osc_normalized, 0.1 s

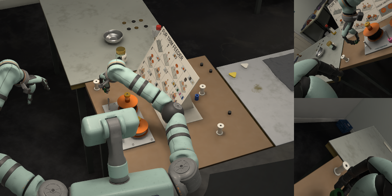R 752 -34 105, 1 0 -100, 95 31 1, 12, tips 13 27 104, 18 51 105, 3 50 105. L 610 244 253, 0 0 -100, -71 71 0, 81, tips 13 11 103, 18 -89 104, 4 -89 106. Base. Camera -731 103 1428, 71 -16 -68, -21 -98 0

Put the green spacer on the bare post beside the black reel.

[-0.058, -0.006, 0.047, -0.001, 0.011, -0.008, 1.00, 0.000, 0.000, 0.000, 0.000, 0.000, 0.000, 0.000, 0.000, 0.000, 0.000, 0.000, 0.000, 0.000, 0.000, 0.000, -1.00, 0.000, 0.000, 0.000, 0.000, 0.000, 0.000, 0.000, 0.000, 0.000, 0.000, 0.000, 0.000]
